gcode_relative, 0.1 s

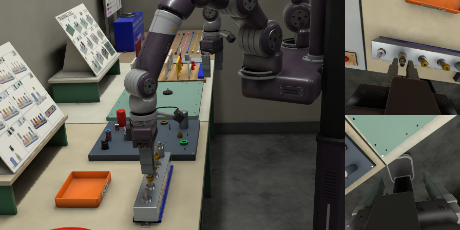R 351 -80 155, 0 0 -100, 0 -100 0, 94. L 207 604 92, 0 0 -100, 41 -91 0, 23. Base. Camera -443 1526 648, 49 -80 -35, -86 -50 -6

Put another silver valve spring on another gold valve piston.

T1 G91 G1 X-0.4 Y0.1 Z0.1
T2 G91 G1 X8.6 Y-9.2 Z8.4
